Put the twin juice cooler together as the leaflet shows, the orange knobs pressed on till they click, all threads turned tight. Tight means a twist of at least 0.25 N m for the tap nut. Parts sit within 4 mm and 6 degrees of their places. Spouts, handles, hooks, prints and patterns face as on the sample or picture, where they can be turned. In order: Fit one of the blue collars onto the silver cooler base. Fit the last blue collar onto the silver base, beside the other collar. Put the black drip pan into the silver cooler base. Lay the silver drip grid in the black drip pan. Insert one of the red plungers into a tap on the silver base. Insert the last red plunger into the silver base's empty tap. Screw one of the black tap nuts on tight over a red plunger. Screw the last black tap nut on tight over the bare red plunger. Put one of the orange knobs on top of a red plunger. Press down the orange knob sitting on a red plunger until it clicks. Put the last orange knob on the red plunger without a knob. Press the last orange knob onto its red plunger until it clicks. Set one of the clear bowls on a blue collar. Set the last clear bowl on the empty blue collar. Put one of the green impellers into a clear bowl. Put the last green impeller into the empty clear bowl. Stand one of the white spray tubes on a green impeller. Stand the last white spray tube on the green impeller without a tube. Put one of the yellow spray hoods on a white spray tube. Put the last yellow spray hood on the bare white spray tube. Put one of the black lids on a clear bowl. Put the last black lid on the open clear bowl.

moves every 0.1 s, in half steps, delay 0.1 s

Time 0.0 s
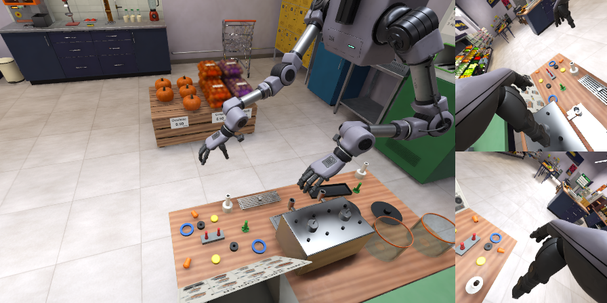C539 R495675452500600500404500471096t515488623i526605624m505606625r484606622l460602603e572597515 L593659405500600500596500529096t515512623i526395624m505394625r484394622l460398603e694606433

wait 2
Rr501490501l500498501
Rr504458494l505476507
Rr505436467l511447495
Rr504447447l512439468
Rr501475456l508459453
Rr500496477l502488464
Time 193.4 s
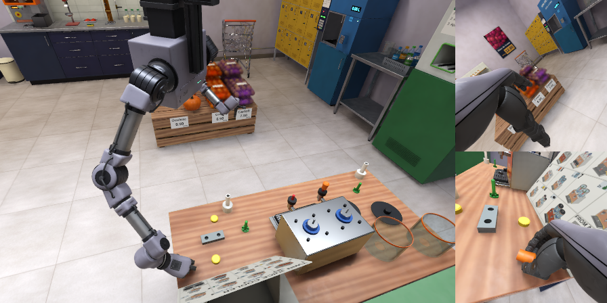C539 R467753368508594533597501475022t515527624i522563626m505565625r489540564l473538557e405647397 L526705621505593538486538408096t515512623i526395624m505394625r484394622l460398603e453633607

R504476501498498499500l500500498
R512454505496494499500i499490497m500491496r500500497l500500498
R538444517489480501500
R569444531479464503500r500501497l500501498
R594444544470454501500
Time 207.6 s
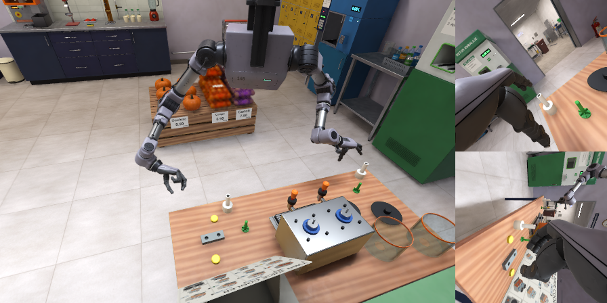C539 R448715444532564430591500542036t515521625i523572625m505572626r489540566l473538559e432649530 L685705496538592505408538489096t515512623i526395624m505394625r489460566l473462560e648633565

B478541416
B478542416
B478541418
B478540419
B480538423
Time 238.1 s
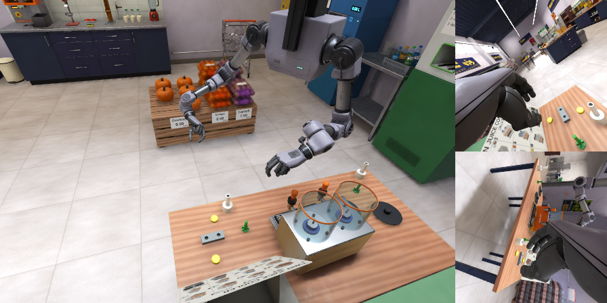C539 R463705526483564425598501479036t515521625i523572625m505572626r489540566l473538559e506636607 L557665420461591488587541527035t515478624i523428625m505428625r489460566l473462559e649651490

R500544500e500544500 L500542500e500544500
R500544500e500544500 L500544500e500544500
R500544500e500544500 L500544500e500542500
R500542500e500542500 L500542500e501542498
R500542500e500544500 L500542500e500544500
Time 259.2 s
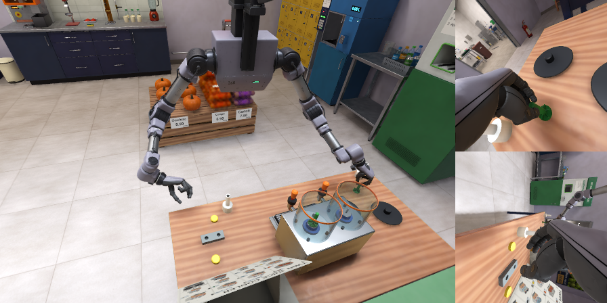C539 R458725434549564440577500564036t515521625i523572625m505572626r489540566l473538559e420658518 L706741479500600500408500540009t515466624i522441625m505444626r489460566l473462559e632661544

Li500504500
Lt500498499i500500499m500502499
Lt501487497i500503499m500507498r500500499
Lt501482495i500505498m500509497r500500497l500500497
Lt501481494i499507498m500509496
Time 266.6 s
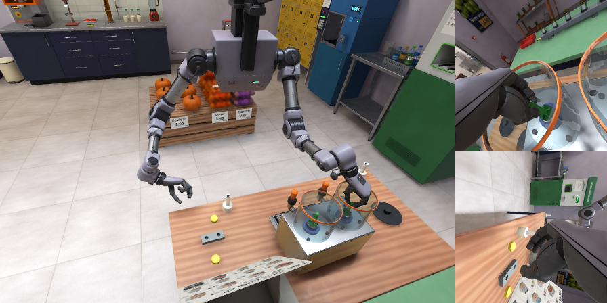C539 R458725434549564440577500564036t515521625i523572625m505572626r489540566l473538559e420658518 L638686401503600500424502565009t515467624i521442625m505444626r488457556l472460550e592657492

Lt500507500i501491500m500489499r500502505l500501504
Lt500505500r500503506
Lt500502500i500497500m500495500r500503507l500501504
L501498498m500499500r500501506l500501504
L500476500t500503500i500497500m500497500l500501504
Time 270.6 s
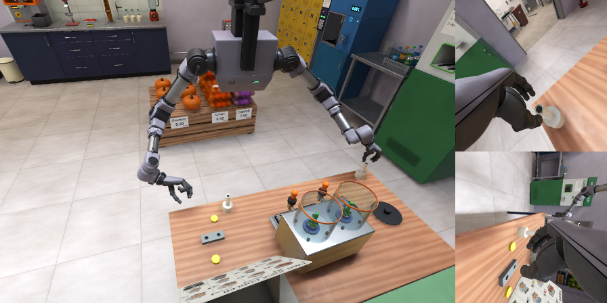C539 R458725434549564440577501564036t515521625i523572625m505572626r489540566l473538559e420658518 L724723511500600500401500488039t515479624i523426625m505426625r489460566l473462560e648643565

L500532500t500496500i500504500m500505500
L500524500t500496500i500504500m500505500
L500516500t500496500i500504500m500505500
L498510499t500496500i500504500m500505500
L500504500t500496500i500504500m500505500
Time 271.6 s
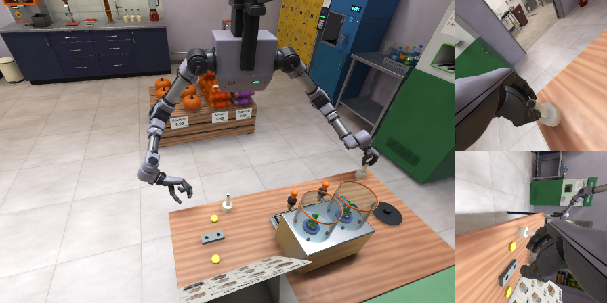C539 R458725434549564440577500564036t515521625i523572625m505572626r489540566l473538559e420658518 L725730510500600500401500488020t515472625i522436625m505437625r489460566l473462560e644649559

Lt502479493i499507497m500510496r500500497l500500497
Li499508497
L500496500i499509497m500510496r500500497
L498474499r500500497l500500498
L495452490500502500500r500500497l500500498
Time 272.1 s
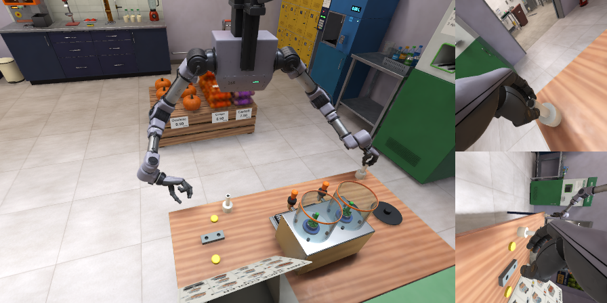C539 R458725434549564440577500564036t515521625i523572625m505572626r489540566l473538559e420658518 L724730510500600500401500488016t516468624i522436625m505438625r489460563l473462557e644649559

L479438469500508500500t501482494i499510497r500500497l500500498
L462432443499514502500t501483494r500500497l500500498
L446430422499518502500t501481494i499511497m500511496l500499498
L441430412502520501500t501478492i499512496m500512495r500499498l500499498
L438426409502520501500t501475491i499513496m500513494r500499498l500499498
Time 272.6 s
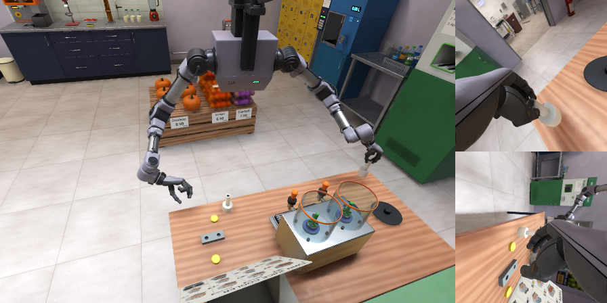C539 R458725434549564440577500564036t515521625i523572625m505572626r489540566l473538559e420658518 L716713498500600500400500498016t516468624i522437625m505438625r489460558l473462554e650640566

L440420411499520502500l500499498
L441416415499520502500r500499499
L444414417500520500500l500499499
L446412419500520500500
L448412420502518501500t503475491r500498499
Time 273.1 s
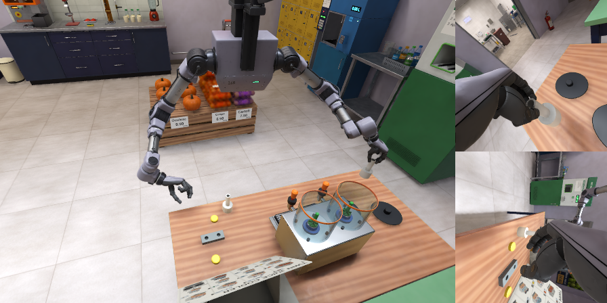C539 R458725434549564440577501564036t515521625i523572625m505572626r489540566l473538559e420658518 L700692475501600500401501516015t515468624i522437625m505438625r488459557l472460551e652639560

L445408420502518501500
L446410422499520502500
L446410424499520502500
L445410423500518500500
L442410420500518500500
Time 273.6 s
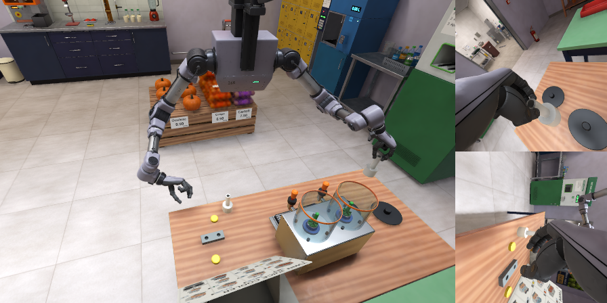C539 R458725434549564440577500564036t515521625i523572625m505572626r489540566l473538559e420658518 L686667455500600500406500533015t515468624i522437625m505438625r488457556l472460551e647647542

L441414422500518500500
L439420421500518500500
L433424418500518500500
L426430412500520500500
L423440412500518500500t501483494i499509497m500510496
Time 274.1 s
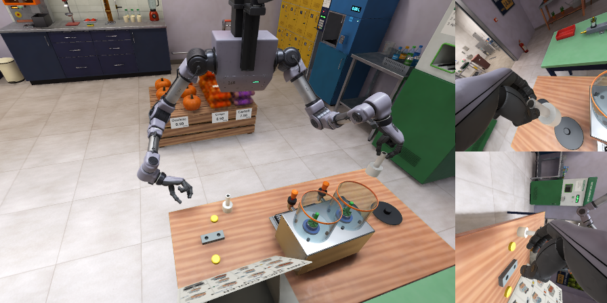C539 R458725434549564440577501564036t515521625i523572625m505572626r489540566l473538559e420658518 L670646433500600499412500548015t515468624i522437625m505439625r488457556l472460551e631651508

L419456411500518500500
L414468410500518500500
L410486409500516500500
L407502412500516500500
L426526430500512500500
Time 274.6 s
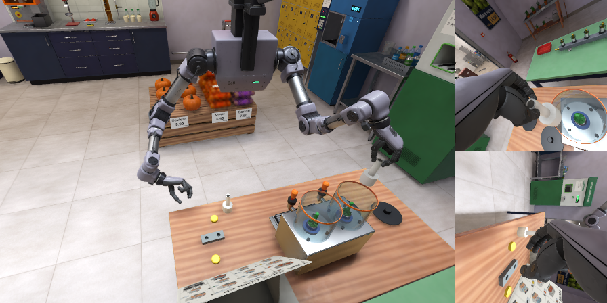C539 R458725434549564440577501564036t515521625i523572625m505572626r489540566l473538559e420658518 L647637410499600500421500561016t515469624i522437625m505439625r488457556l472460551e607643482

L448546453500508500500
L477562478t502481494
L492570493t502482495
L500572500
L502572501
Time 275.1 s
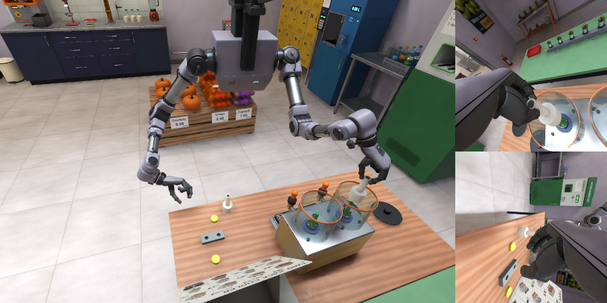C539 R458725434549564440577500564036t515521625i523572625m505572626r489540566l473538559e420658518 L638651401500600500424499565016t516469624i522437625m505439625r488457556l472460551e596645480

L502562501
L500550500
L500530500
hold
hold
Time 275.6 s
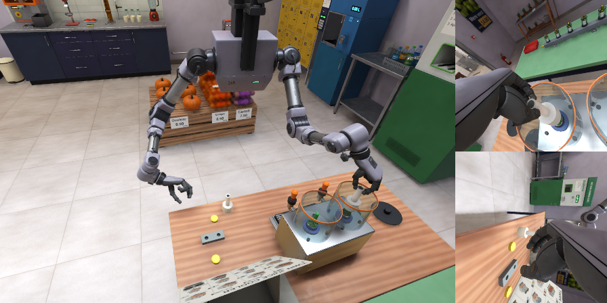C539 R458725434549564440577500564036t515521625i523572625m505572626r489540566l473538559e420658518 L638664401500600500424500565016t516469625i522437625m505439625r488457556l472460551e595651486

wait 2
L500504503
L500508503501500498500
L502512501
L500512500t500482494m500509496
L500510500
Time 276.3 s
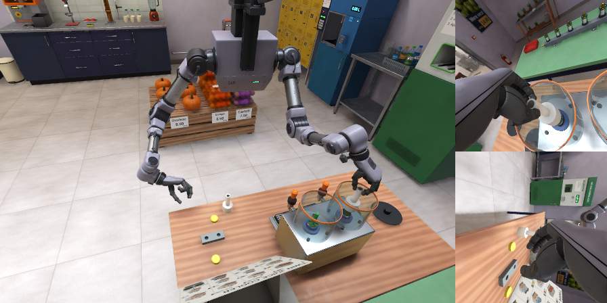C539 R458725434549564440577500564036t515521625i523572625m505572626r489540566l473538559e420658518 L638665401500600501424500565016t516469625i522437625m505439625r488457556l472460551e595651486

L500510500
L500510500
L500512500
L500510500
L500510500
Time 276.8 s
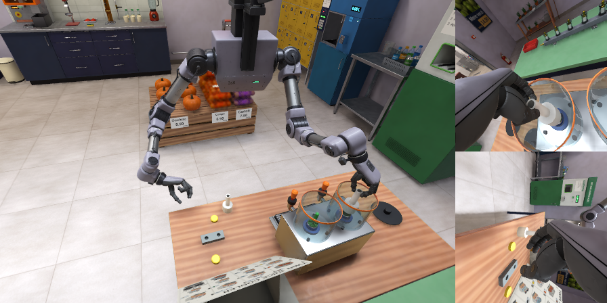C539 R458725434549564440577500564036t515521625i523572625m505572626r489540566l473538559e420658518 L638668402500600501424500565016t515469625i522437625m505439625r488457556l472460551e594652487

L500512500
L500512500
L500512500
L500512500
L500512500
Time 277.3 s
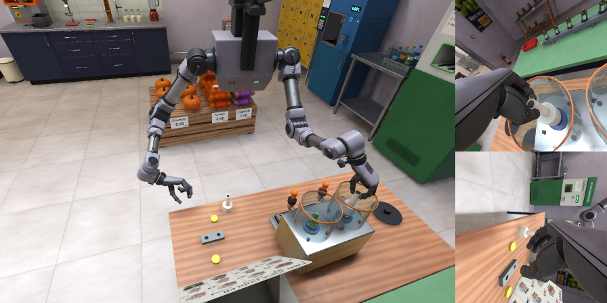C539 R458725434549564440577500564036t515521625i523572625m505572626r489540566l473538559e420658518 L638671401500600501424500565016t515469625i522437625m505439625r488457556l472460551e594653488

L500510500
L500510500
L500510500
L500512500
L500510500
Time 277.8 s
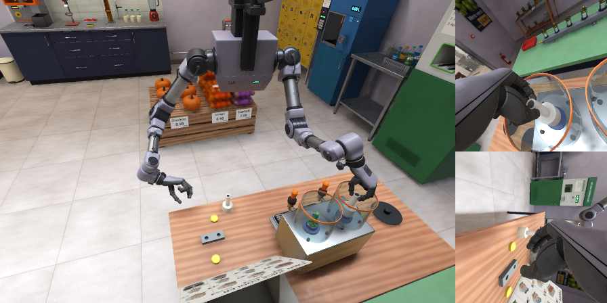C539 R458725434549564440577500564036t515521625i523572625m505572626r489540566l473538559e420658518 L638674402500600501424500565016t515469625i522437625m505439625r488457556l472460551e594654489

L500510500
L500512500
L500512500
L500512500
L500512500t502482494i499508498
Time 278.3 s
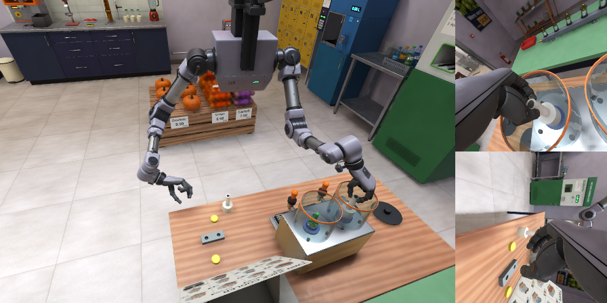C539 R458725434549564440577500564036t515521625i523572625m505572626r489540566l473538559e420658518 L638677402500600501424500565016t515469625i522437625m505439625r488457556l472460551e594655490

L500512500
hold
Lt502481493i499509497m500510495
Lt502478492i499510497m500511495
Lt502476491i499512496m500512494
Lt501481493i499509497m500510496
Lt500493498i500503499m500503499
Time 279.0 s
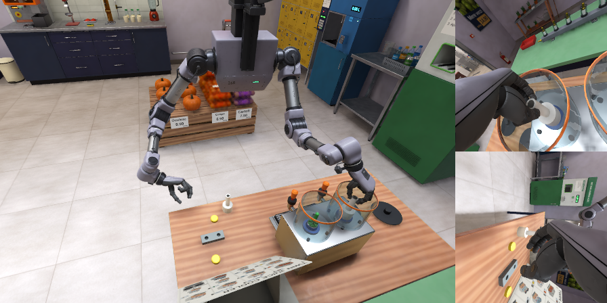C539 R458725434549564440577500564036t515521625i523572625m505572626r489540566l473538559e420658518 L638679401500600500424500565015t516469624i522437625m505439625r488457556l472460551e594655490

L499500502t500501500i500499500m500499500
hold
Lt500501500i500499500m500499500
Li500499500m500499500
Lt500503500i500497500m500497500
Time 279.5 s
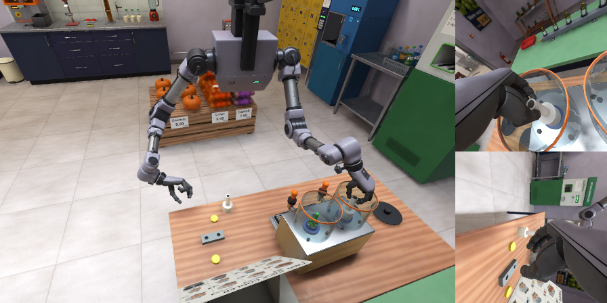C539 R458725434549564440577500564036t515521625i523572625m505572626r489540566l473538559e420658518 L638679402500600501424500565019t516471625i522435625m505437625r488457556l472460551e594655490

Lt500507500i501493500m500492500r500501503l500501502
Lt500506500r500503506l500501504
Lt500503500i500497500m500496500r500503506l500501504
L501496498r500502506l500501505
L500472500t500503500i500498500m500497500r500500505l500501504
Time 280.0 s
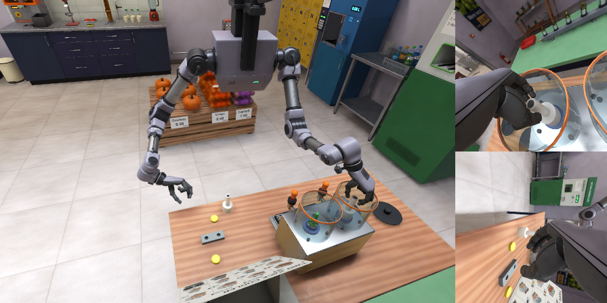C539 R458725434549564440577500564036t515521625i523572625m505572626r489540566l473538559e420658518 L638679402500600501424500565033t515477625i523429625m505430625r489459561l473461554e594655490

L502444501t500506500i501494500m500494500l500501504
L500424503500502500500m500494500r500500502
L496416510500504500500
L486428544500514500500
L476444577500524500500
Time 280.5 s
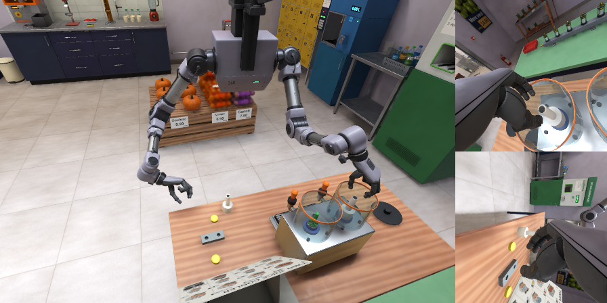C539 R458725434549564440577500564036t515521625i523572625m505572626r489540566l473538559e420658518 L638664402500600500425500566043t515482625i523423625m505424625r489460566l473462559e595652487

L476466580502524501500
L483474559502518501500
L494486529
hold
hold
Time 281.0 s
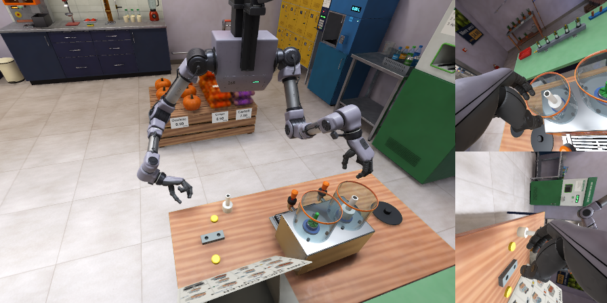C539 R458725434549564440577500564036t515521625i523572625m505572626r489540566l473538559e420658518 L633655417500600500436500577044t515482625i523423625m505424625r489460566l473462559e596658494

hold
hold
B502496500
B505488500
B510478500
B514469500
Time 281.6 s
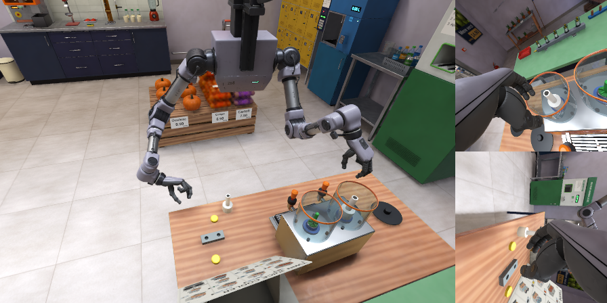C539 R457725433549564440577500564036t515521625i523572625m505572626r489540566l473538559e418658517 L632655417500600500436500577044t515482625i523423625m505424625r489460566l473462559e594658493

L496500499 B517461500
B520453500
B523446500
B525442500
B527438500
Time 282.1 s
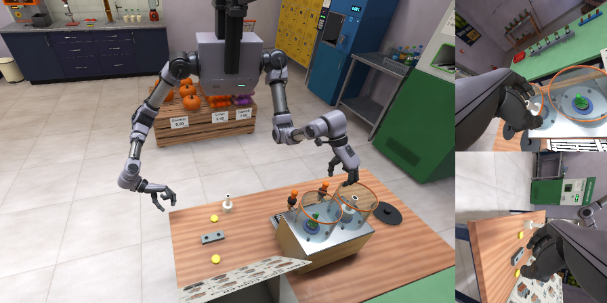C539 R437725421549564440577501564036t515521625i523572625m505572626r489540566l473538559e399658505 L612655404500600500436500577044t515482625i523423625m505424625r489460566l473462559e575658481

B528436500
B529434500
B529435500
B529436500
B527438500
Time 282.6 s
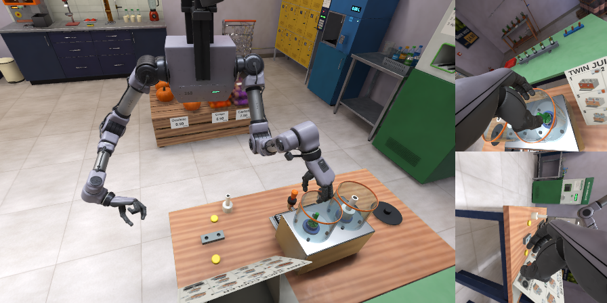C539 R406725401549564440577500564036t515521625i523572625m505572626r489540566l473538559e368658485 L582655384500600500436500577044t515482625i523423625m505424625r489460566l473462559e544658461

B525443500
B523448501
B520455501
B516462500
B513471500
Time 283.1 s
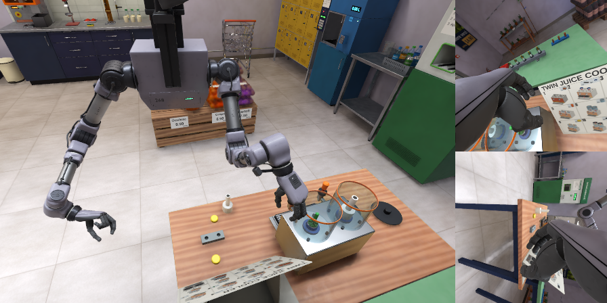C539 R380725383549564440577501564036t515521625i523572625m505572626r489540566l473538559e342658467 L555655367500600500436500577044t515482625i523423625m505424625r489460566l473462559e518658443

B509479500
B505489500
hold
hold
hold
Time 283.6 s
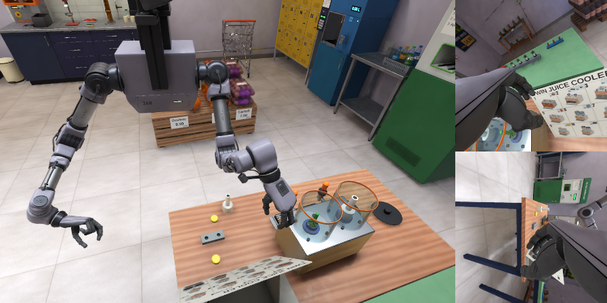C539 R371725377549564441577501564036t515521625i523572625m505572626r489540566l473538559e333658461 L546655361500600500436500577044t515482625i523423625m505424625r489460566l473462559e509658438

hold
hold
L490516523500506500500
L479534548500512500500
L466558579500520500500
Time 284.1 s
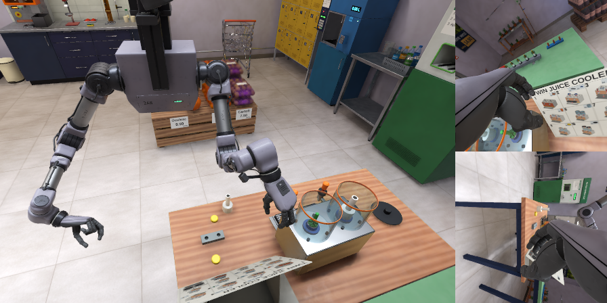C539 R371725377549564440577500564036t515521625i523572625m505572626r489540566l473538559e333658462 L546655363500600500437500578044t515482625i523423625m505424625r489460566l473462559e509659439

L458568594500524500500
L455576604500528500500
L455576607502528501500
L456574605502528501500
L455574604502528501500
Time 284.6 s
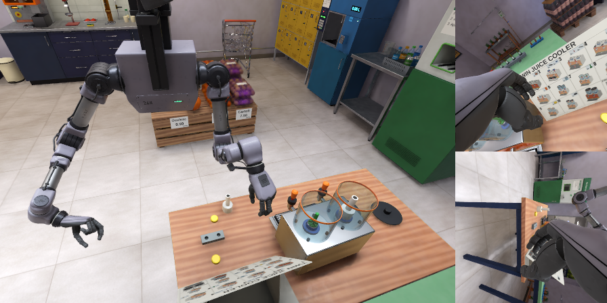C539 R371725377549564441577500564036t515521625i523572625m505572626r489540566l473538559e333658461 L536673387501600500456500590044t515482625i523423625m505423625r489460566l473462559e504674469

L455574604500528503500
L454576605500528503500
L456574605500528500500
L455574604500526500500
L455574604500526503500
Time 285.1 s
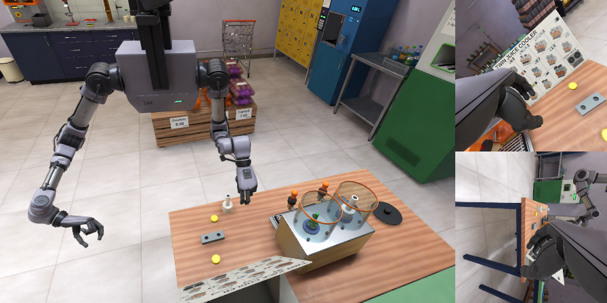C539 R371725377549564441577500564036t515521625i523572625m505572626r489540566l473538559e333658461 L524692414501600500480500598044t515482625i523423625m505423625r489460566l473462559e498674509

L456574602500526503500
L460576598500526500500
L462576586500524500500
L474566554500514500500
L490552523500506500500
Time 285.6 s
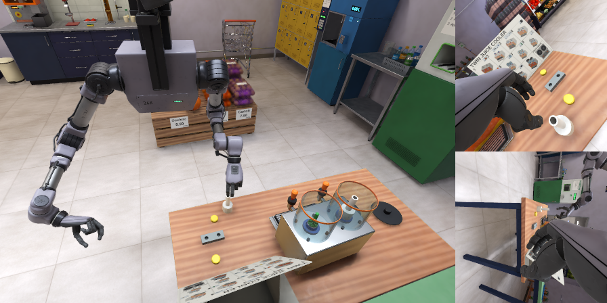C539 R371725378549564441577500564036t515521625i523572625m505572626r489540566l473538559e333658461 L513712440500600500503500600044t515482625i523423625m505423625r489460566l473462559e491660541

L498530506
hold
L500502500
hold
L501502498t500497500i500501500m500502500
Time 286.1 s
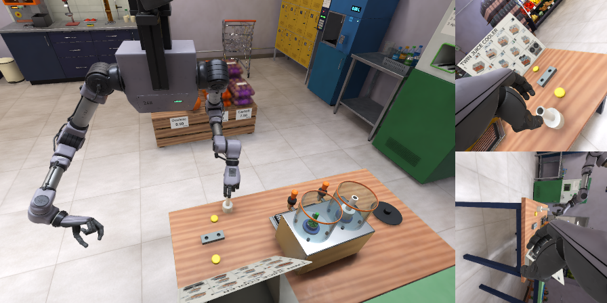C539 R371725377549564441577500564036t515521625i523572625m505572626r489540566l473538559e333658462 L511719443500600500506500600044t515483625i523423625m505423625r489460566l473462559e490658543

L503514500t500494500i500505500m500505500
L504530498502500501500m500505500
L504538498t500495500i500505500m500505500
L504538498t500495500i500505500m500505500
L502532501i500505500m500505500
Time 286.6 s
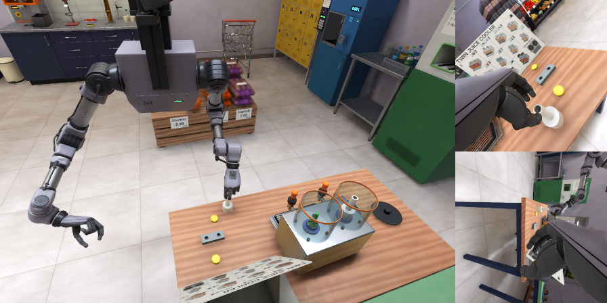C539 R371725377549564440577500564036t515521625i523572625m505572626r489540566l473538559e333658462 L512724443500600500506500600034t516477625i523428625m505429625r489460566l473462559e492659542

L500524500t499496500i500505500m500505500
L498516499t499495500i500505500m500505500
L500510500t500495500i500505500m500505500
L500504500t500495500i500505500m500505500
Lt500500499i500505500m500501500
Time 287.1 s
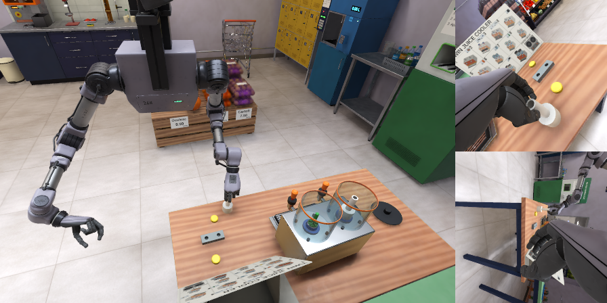C539 R371725377549564440577501564036t515521625i523572625m505572626r489540566l473538559e333658462 L512730443500600500506500600020t515471625i522435625m505436625r489460566l473462559e492660540

L500502500t501493498i500502499m500502499
Lt502483495i500505498m500506497r500500498l500500498
Lt503473490i499509496m500510495r500500497
Lt503474490i499511496m500511495l500500497
Li499512496m500512495r500500497
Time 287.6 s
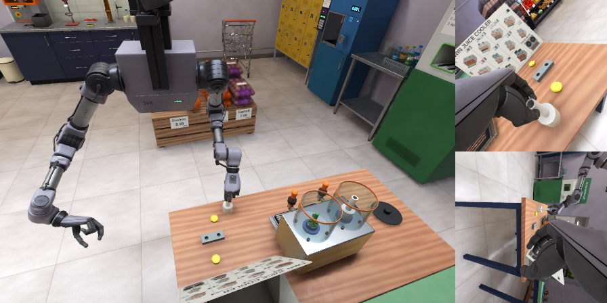C539 R371725377549564441577500564036t515521625i523572625m505572626r489540566l473538559e333658462 L512730443500600500506500600016t515468624i522437625m505438625r489460564l473462558e492660540

Lt502477492i499513496r500500497l500500498
L500496500l500500498
L501476498t502477491r500500497l500500498
L505452494500498500500
L518434473500494500500t504476491r500499497l500499498
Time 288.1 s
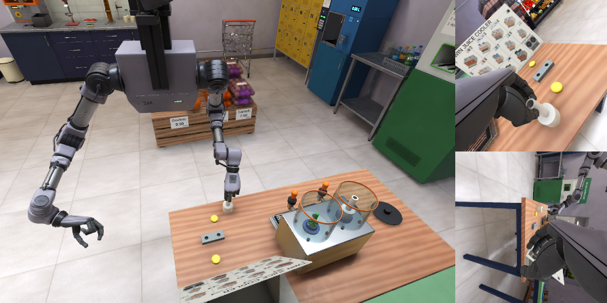C539 R371725377549564441577500564036t515521625i523572625m505572626r489540566l473538559e333658462 L512729442500600500506500600016t514468624i522437625m505438625r489460560l473462555e492660541

L528424450500490500500
L539416428500488500500
L544414419500486500500r500499498l500499498
L549410416500484500500
L549412416500484500500
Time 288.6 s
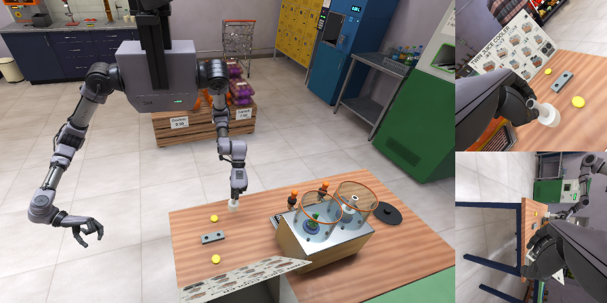C539 R371725377549564441577500564036t515521625i523572625m505572626r489540566l473538559e333658462 L520709429500600500497500600015t514468624i522437625m505437625r488459557l473461553e502665531

L549410418500484500500
L548410420500484500500
L553406421498484499500
L553408424500486500500
L556406427500486500500
